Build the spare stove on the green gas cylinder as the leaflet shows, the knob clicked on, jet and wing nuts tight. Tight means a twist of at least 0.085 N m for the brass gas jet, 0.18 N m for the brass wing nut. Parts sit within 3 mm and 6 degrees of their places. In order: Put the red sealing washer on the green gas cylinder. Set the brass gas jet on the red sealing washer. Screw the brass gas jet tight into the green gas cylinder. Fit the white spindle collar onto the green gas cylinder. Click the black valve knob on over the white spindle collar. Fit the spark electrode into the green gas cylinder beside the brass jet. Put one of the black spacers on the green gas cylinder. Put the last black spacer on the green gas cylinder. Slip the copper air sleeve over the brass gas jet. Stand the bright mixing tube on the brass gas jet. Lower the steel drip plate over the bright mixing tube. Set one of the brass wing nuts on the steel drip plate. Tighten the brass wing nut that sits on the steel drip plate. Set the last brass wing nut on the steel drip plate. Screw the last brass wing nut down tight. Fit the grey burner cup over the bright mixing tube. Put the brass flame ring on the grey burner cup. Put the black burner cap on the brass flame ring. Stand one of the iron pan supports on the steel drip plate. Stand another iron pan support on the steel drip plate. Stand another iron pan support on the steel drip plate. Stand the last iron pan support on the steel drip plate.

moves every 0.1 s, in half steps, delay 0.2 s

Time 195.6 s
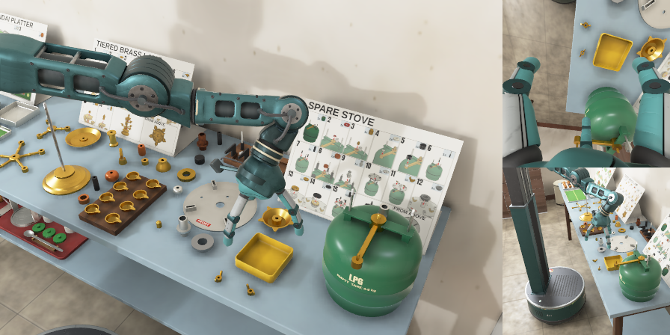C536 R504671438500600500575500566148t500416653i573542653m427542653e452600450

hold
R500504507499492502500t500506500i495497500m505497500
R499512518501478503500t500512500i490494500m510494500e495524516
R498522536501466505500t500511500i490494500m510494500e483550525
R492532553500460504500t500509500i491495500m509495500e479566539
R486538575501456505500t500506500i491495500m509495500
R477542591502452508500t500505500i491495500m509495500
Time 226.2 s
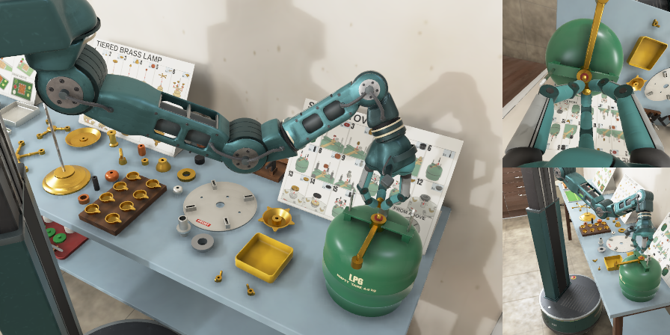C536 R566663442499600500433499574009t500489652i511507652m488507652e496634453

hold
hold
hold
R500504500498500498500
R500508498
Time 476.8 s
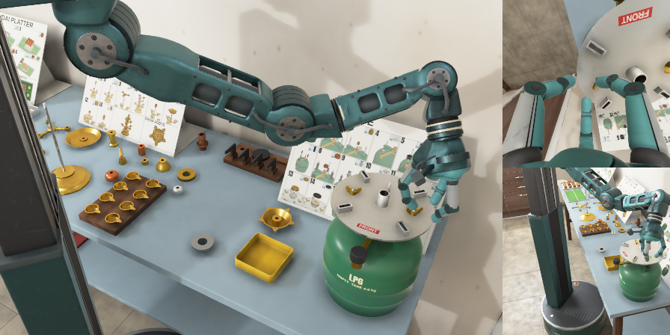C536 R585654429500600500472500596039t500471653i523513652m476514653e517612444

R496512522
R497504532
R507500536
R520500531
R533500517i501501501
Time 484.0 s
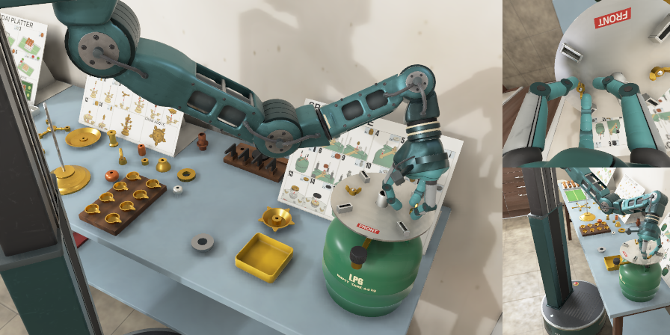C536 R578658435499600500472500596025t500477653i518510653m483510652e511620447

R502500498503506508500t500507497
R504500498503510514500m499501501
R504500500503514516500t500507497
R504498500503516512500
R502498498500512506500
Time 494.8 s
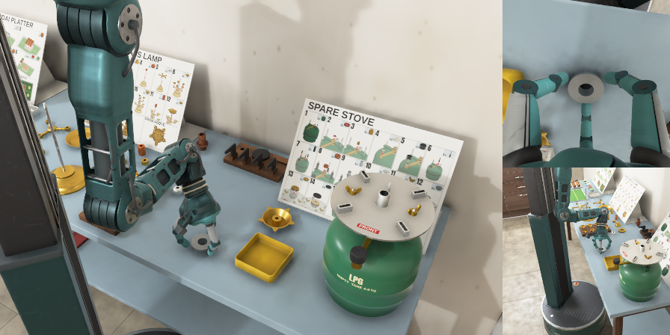C536 R468722472500600500441500581062t500460653i535520653m466519653e434650427

Rt500505500i495497500m505497500
Rt500501500m500500499
Rt500504499i496498499m505497498
Rt500507498i492495497m509495497
R500496500t500508498m510494497
R500488500i492495497
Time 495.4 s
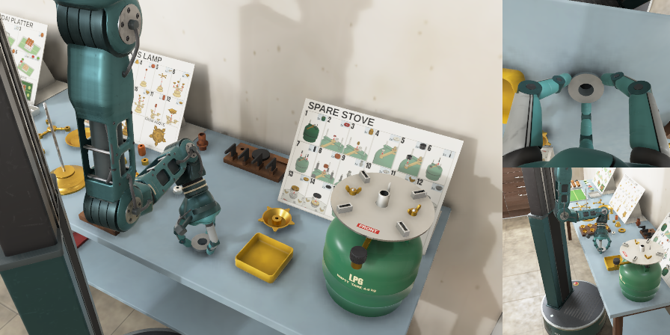C536 R468722472500600500441500581053t500465653i530517653m470517653e434650427

R502480500t500507498
R504474500500496500500
R510464503500490500500
R523450508500484500500
R537438511500480500500
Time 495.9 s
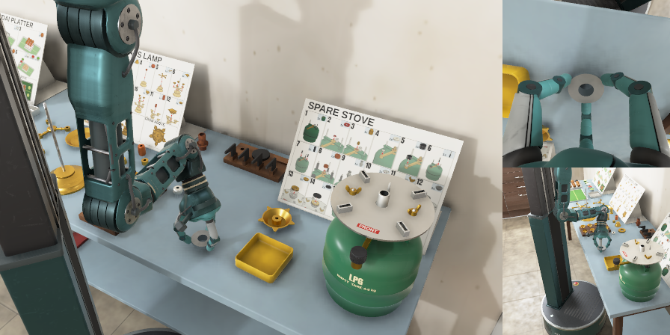C536 R469718472500600500440500580051t500465653i530517652m471517652e434650426

R553428514500478500500
R565420513500478500500
R573414510500480498500
R579412506498480498500
R580410500498482500500
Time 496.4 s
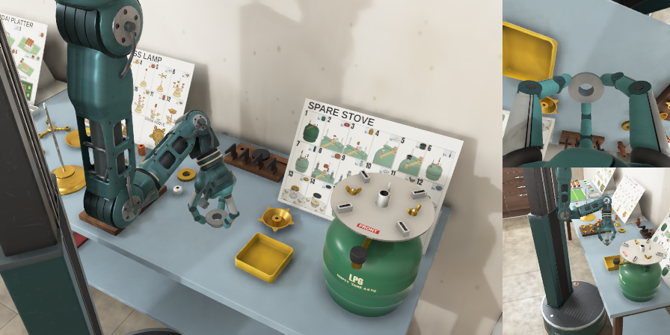C536 R480700475499600501426499568051t500465653i530517652m471517652e434651431

R582412494500484500500
R583416488500486498500
R585420481500488498500
R586422477500490496500
R588426471500490496500
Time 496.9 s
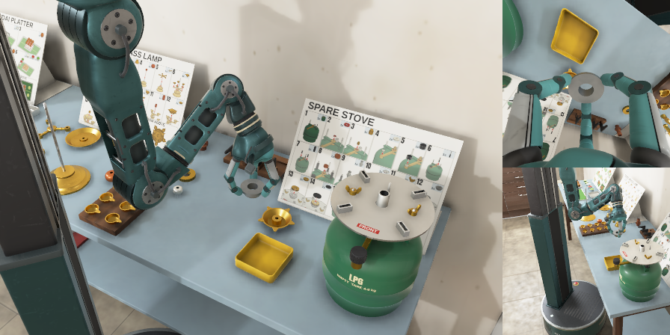C536 R503676475499600501417499555051t500465653i530517652m471517652e445651446

R590430465500492496500
R593436459500494496500
R595444453500496496500
R594452449
R596460444498502496500
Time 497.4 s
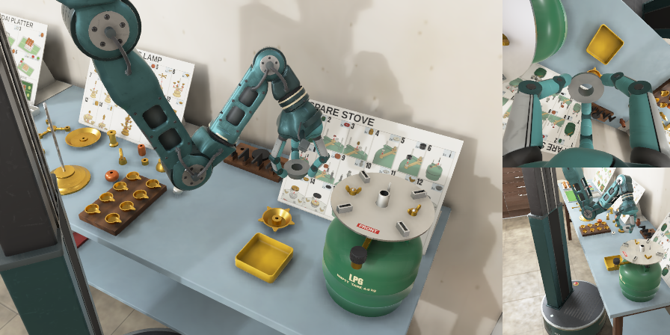C536 R527656466502600501412501548051t500465653i530517652m471517652e469646454

R596468440498504498500
R588480443500504500500
R578490448500506500500
R567500455498508500500
R555506464498508502500
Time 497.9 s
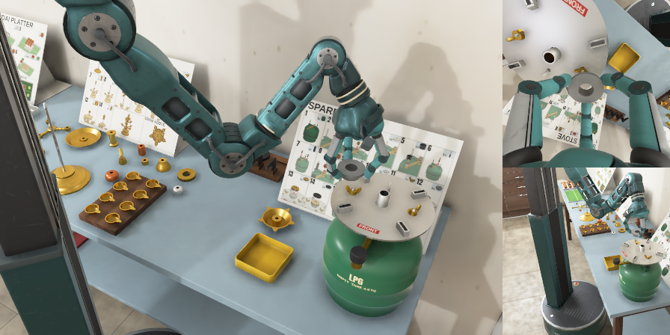C536 R553647451502600501413501549051t500465653i530517652m471517652e490635450

R542512477500508502500
R525510486500508500500
R510506495
hold
hold
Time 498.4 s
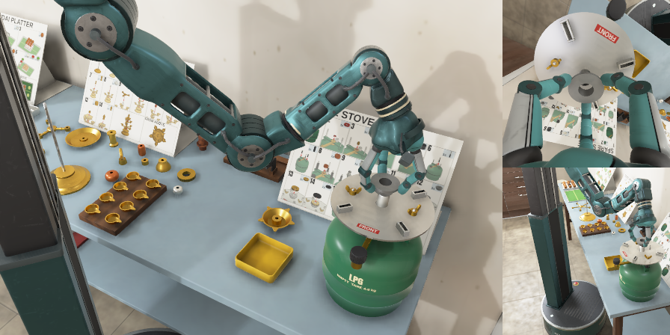C536 R567648442499600500417499555051t500465653i530517652m471517652e499628447

hold
hold
hold
R500502502
R498508502
R498512502
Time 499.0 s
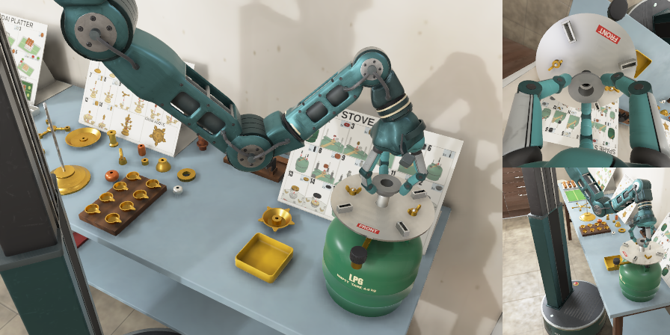C536 R567649442500600500417500556051t500465653i530517652m471517652e498628447

R500514502
R500510500
hold
hold
hold
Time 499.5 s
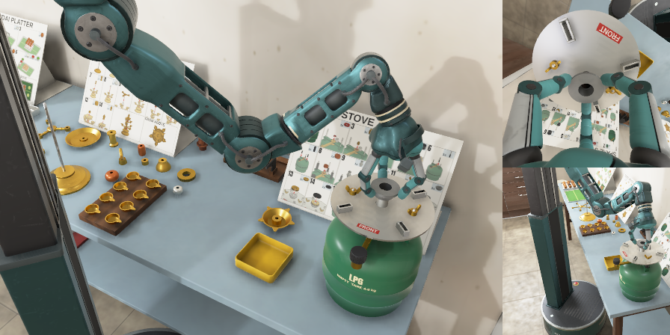C536 R567651442500600500417500556051t500465653i530517652m471517652e497630447

hold
R500514500
R500528500m508494498
R500530500
R500520500
R500512500
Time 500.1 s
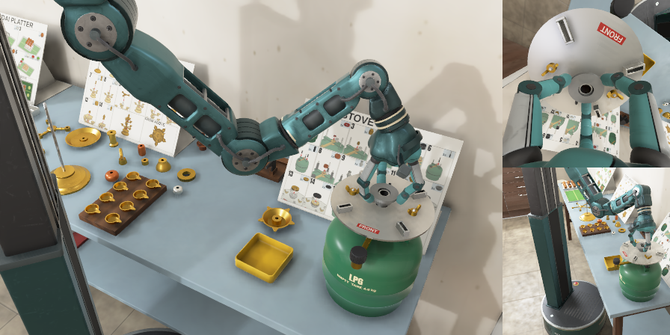C536 R567655442500600500417500556051t500465653i530517652m471517653e496631447

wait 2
Rt500505498i494497498m506495498
Rt500502499i498499499m502498499
R500500500t500499500i501500500m499500500
Rt500499500i501501500m499501500
Rt500498500i502501500m498501500
Rt500498500i502501500m498501500
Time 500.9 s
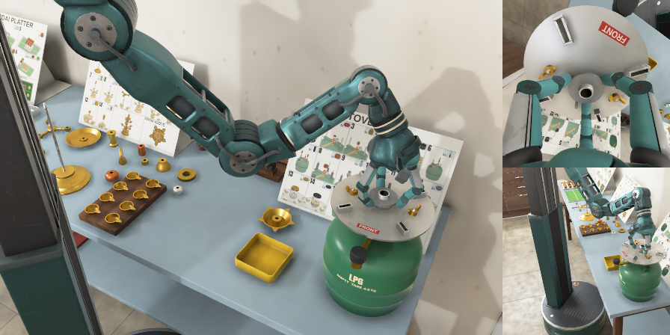C536 R567657442500600500417500556054t500464653i531518652m470518653e495632446

Rt500495500i505503500m495503500
Rt500494500i506503500m494504500
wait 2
R500498500
R500488502
R498476502
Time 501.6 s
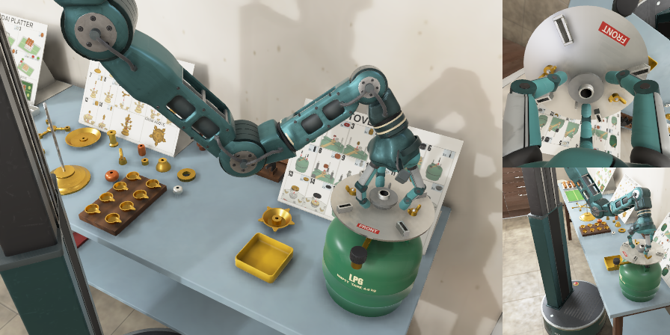C536 R567658442500600500417500556069t500457652i537521652m463521653e495632446

R494470504500496498500
R487468509500492496500
R468470527500488494500
R446476548502484494500
R425488566502484494500
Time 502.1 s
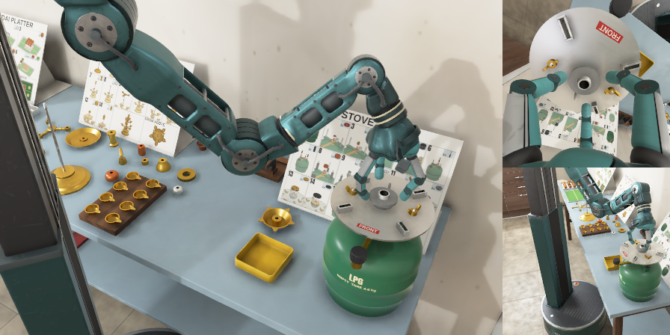C536 R566651443502600500415502553069t500457652i537522652m463522653e495631447

R414498575500484496500
R410512579500484500500
R410524581502484502500
R412538581500486504500
R416546579500490506500
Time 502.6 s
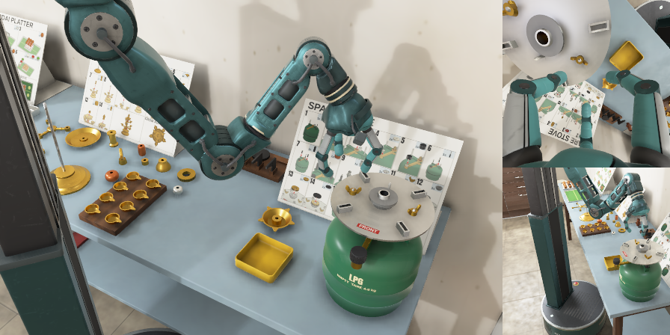C536 R546649460507600501409506540069t500457652i537522652m463522653e482640454

R418552577500490506500
R418558577500490504500
R420560574500492504500
R421562572500494506500
R423564572500494504500
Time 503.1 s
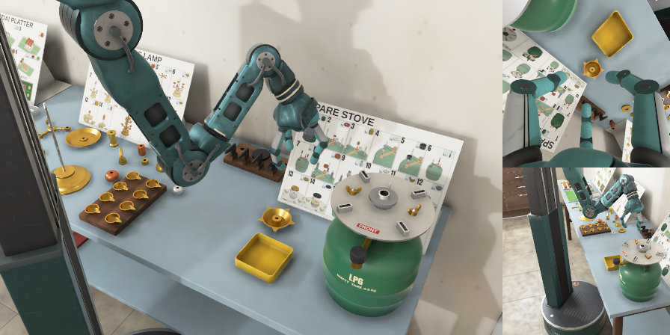C536 R523662482504600501405504530069t500457652i537522652m463522653e462647457

R423564572500494504500
R421564572498494504500
R419564572498494504500
R419562572500494502500
R419560572502496502500
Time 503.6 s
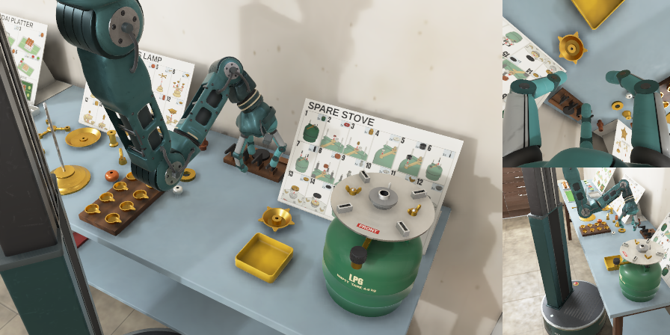C536 R501679502501600500403501524069t500457652i537522652m463522653e450650457

R419560572502496502500
R419560572502496502500
R419558572502496502500
R417556573502496502500
R421552568
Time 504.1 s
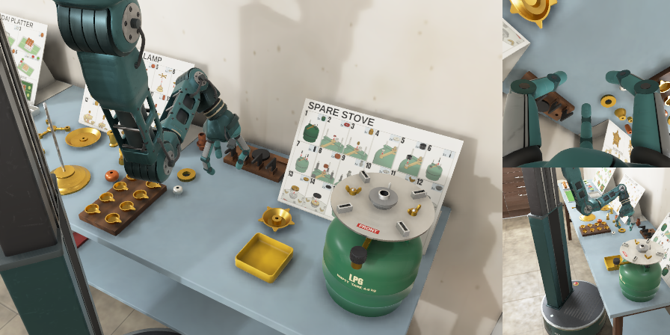C536 R478696522500600499402500520069t500457652i537522652m463522653e445649462

R427546564500498500500
R436540557500496500500
R445534546
R457526535502498502500
R468518527
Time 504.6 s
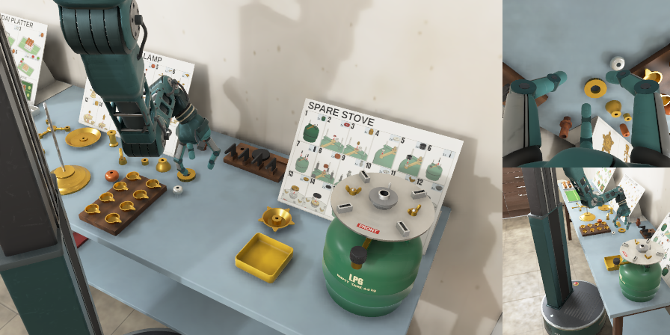C536 R458710540501600499401501517069t500457652i537522652m463522653e440644478

R483510513
hold
hold
hold
hold
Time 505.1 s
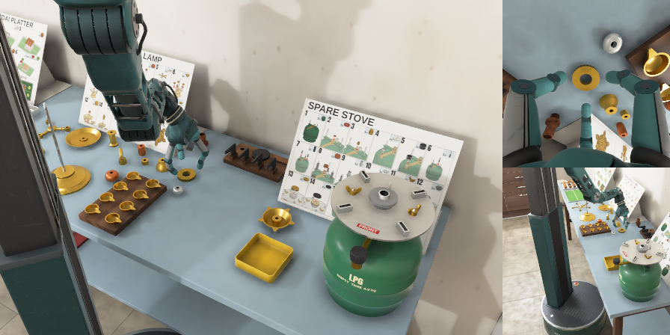C536 R450715546500600500401500516069t500457652i537522652m463522653e437640485

hold
R500512502
R500524502500498500500
R500530502
R500530500
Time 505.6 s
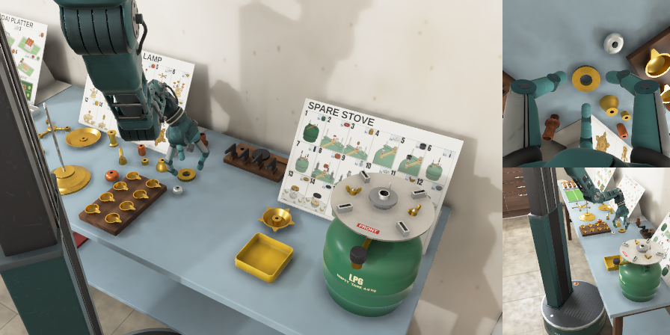C536 R450717546500600500401500516069t500457652i537522652m463522653e437640485

R500524500
R500520500
hold
R500502500
hold
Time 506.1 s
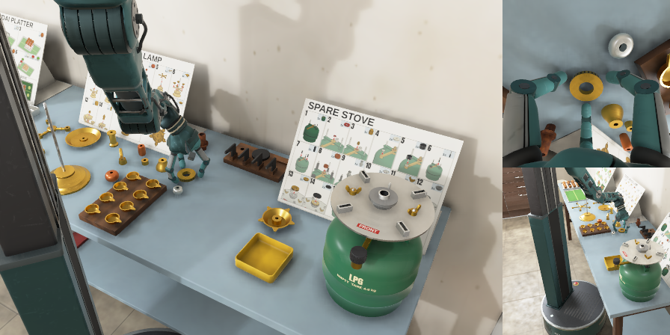C536 R450723546500600500401500515069t500457652i537522652m463522653e437637489

hold
Rt500505500i496498500m505497500
hold
Rt500505500i496498500
Rt500505500i496498500m505497500
Rt500505500i496498500m505497500
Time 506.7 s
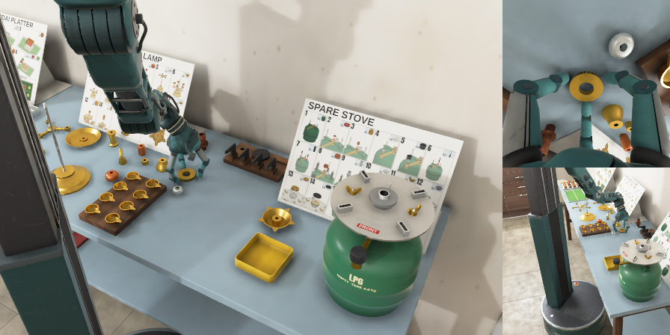C536 R450723546500600500401500515062t500461652i535520652m466519653e437637489

Rt500505500i496498500m505497500
Rt500505500i496498500m505497500
Rt500501500i496498500m500500499
Rt500501500i499500500m502499499
Rt500505498i495497498m507496497
Rt500507498i493496498m510494498
Rm509495498
R500496500
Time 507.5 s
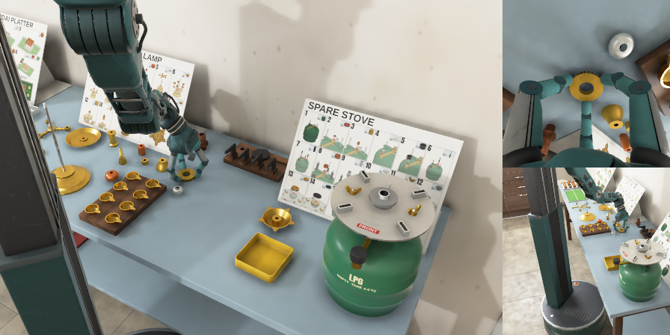C536 R450723546500600500401500515050t500467652i529517652m471517652e437637489

R500490500
R502480500
R502472500
R509464491
R521452480
R536444467
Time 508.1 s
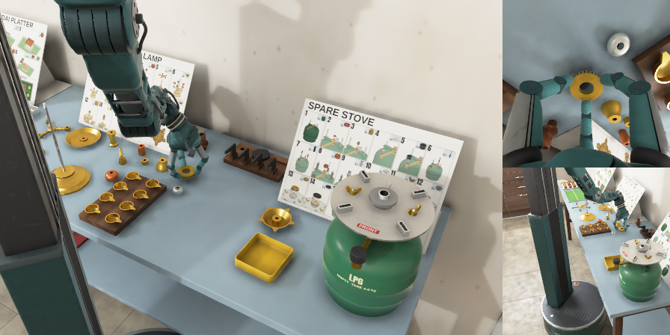C536 R451720546500600500401500515050t500467652i529517652m471517653e437639487

R551440454
R564438443500502500500
R571438436
R575438432498502500500
R577438432
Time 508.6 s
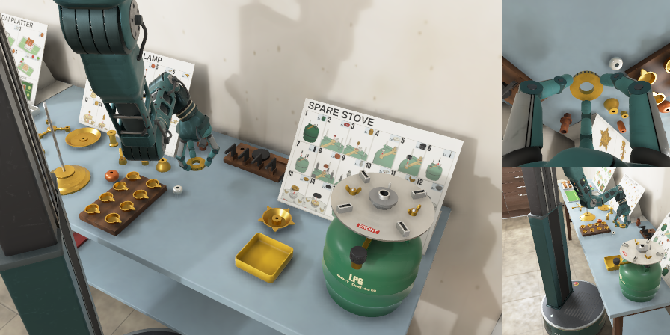C536 R462704536500600500401500516050t500467652i529517652m471517653e441646472

R579440432500502498500
R579442432500504498500
R579442430
R579444430498504500500
R579444430
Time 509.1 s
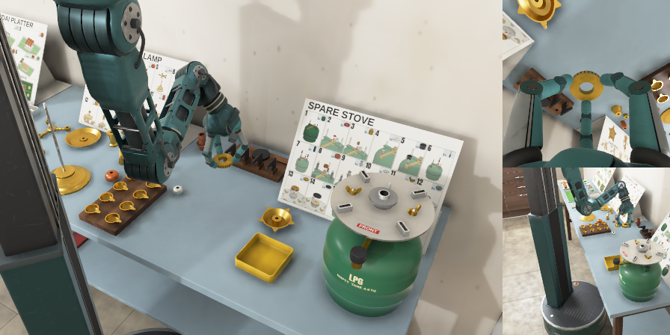C536 R483688517500600500402499518050t500467652i529517652m471517653e446649460

R581444432500502498500
R581444432500504498500
R581446430
R581446430498504498500
R583448429498506498500
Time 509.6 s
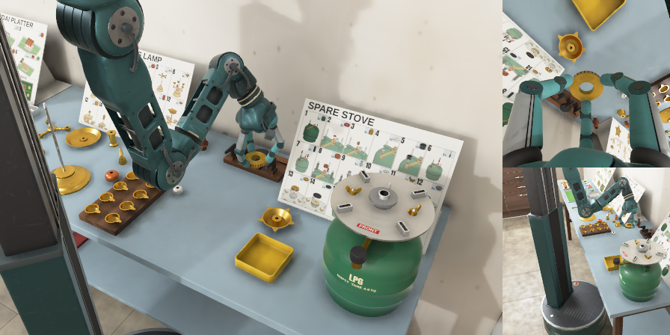C536 R505672497499600500402499521050t500467652i529517652m471517653e453649457

R583450429
R583450427500504500500
R582452425500506500500
R584456425500508498500
R584462425500508498500
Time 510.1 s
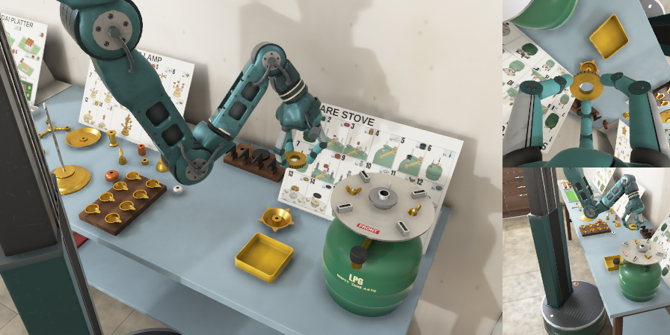C536 R527658477499600500403499525050t500467652i529517652m471517653e468645458

R586466423498508498500
R584472425498508498500
R579480430500508498500
R569490436500508498500
R560500445500508498500
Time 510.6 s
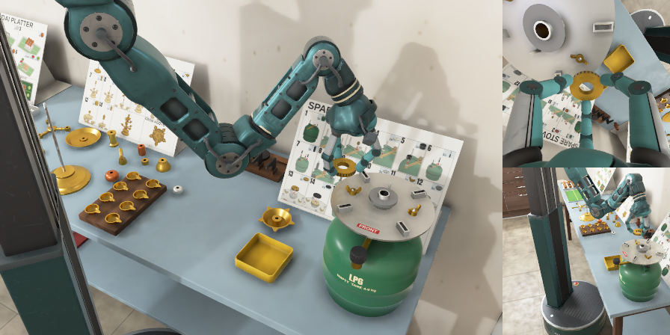C536 R551649457499600500405499532050t500467652i529517652m471517653e488636452

R549508458500508498500
R536510469500510498500
R523510482
R510504493
hold
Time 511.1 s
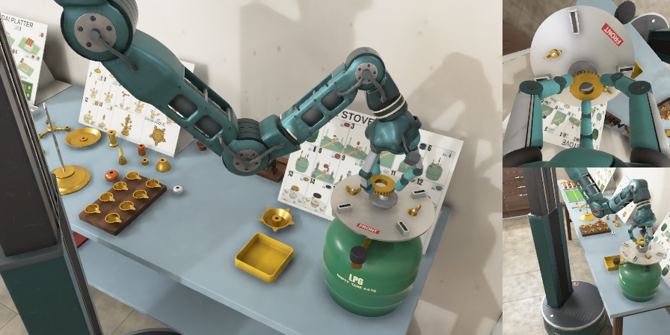C536 R566649443499600500408499539050t500467652i529517652m471517653e497630446

hold
hold
hold
R500504500
R500510500502502502500
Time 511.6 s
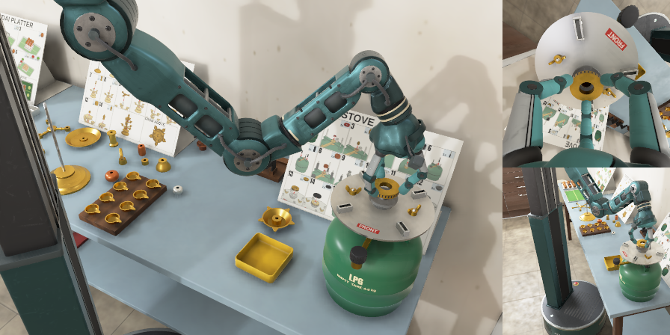C536 R567650442500600500408500540050t500467652i529517652m471517653e497630445

R498514500
R500514500
hold
hold
hold
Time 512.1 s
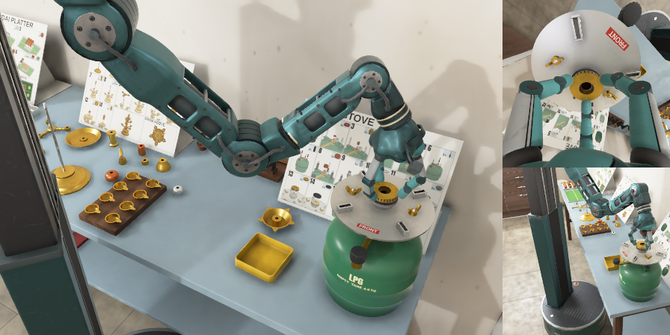C536 R567653442499600501409499541050t500467652i529517652m471517653e496630445

R500504500
R498508500
R498506500m507494497
Rm507494497
Rm507494497
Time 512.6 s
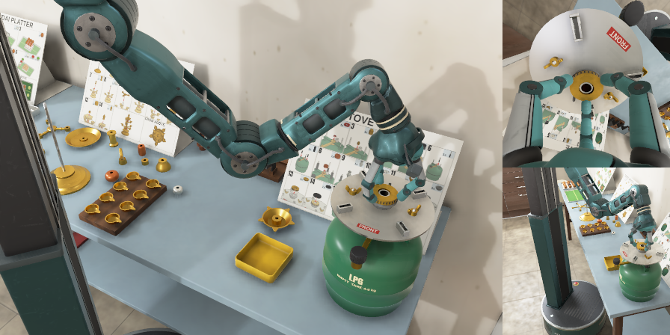C536 R567654442499600501409499541050t500467652i529517652m471517653e496631445

Ri493496498m507494498
Rm507494498
Rm507494498
Rt500504499i495497498m505496498
Rt500501500i498499500m502499500
Rt500499500i501500500m499500500
Rt500499500i501501500m499501500
Rt500498500i502501500m498501500
Rt500498500i502501500m498501500
Rt500496500i504502500m497502500
Ri502501500
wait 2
R500498500
R500486500
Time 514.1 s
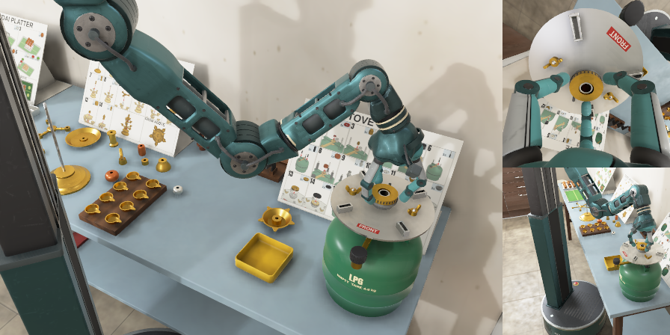C536 R567654442499600501409499541060t500461653i533519653m467519653e496631445

R500470500
R500458500
R500458500
R500474500
hold
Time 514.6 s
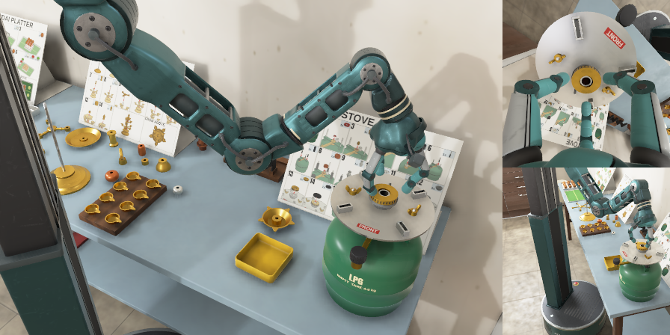C536 R567647442499600501409499541060t500461653i533519653m467519653e498629445

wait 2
Rt500498500i502501500m498501500
Rt500487503i512507503m488507503
Rt500471503i526515503m474515503
Rt500463501i534520500m466520500
Rt500470498i529517497m471517497
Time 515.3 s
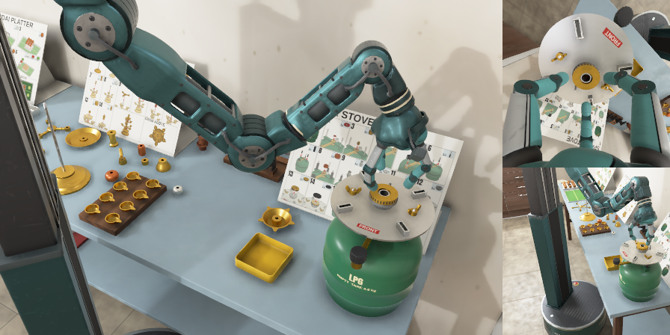C536 R567645442499600501409499541067t500458654i536521653m464521654e499628445

Rt500481496m483510496
Rt500490497
Ri502501499
Rt500499499
Rt500501500
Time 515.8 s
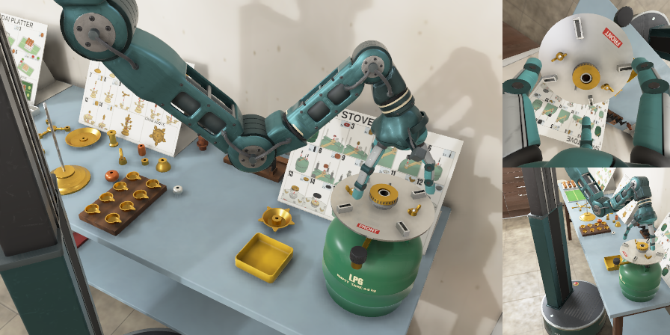C536 R567645442499600501409499541148t500416653i573542653m428542653e499628445

R493500511500498500500t500510500i495497500m505497500
R482502529500494500500t500513500i490495500m510494500
R468504551500492500500t500512500i490494500m510494500
R457506568500490500500t500508500i491495500m509495500
R448506584498488500500t500505500i491495499m509495499
